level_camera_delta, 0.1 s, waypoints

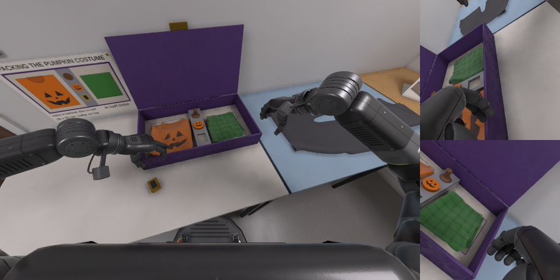R 222 385 352, 0 100 0, -34 0 94, 68, tips 15 6 124, 21 88 125, 4 88 126, -13 89 122, -28 91 109. L -207 453 238, 0 100 1, -85 1 -53, 59, tips 15 -10 125, 23 -84 125, 6 -84 125, -10 -40 66, -21 -39 60. Base. Head 0 52. Camera 1375, 0 81 59, 100 0 0

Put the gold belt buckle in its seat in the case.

R500500500500500500499t500501500i500500500r500499500l500499500 L484536454499494500499t500500500i500500500m500500500r500500500l500500499 B500500500 E501500
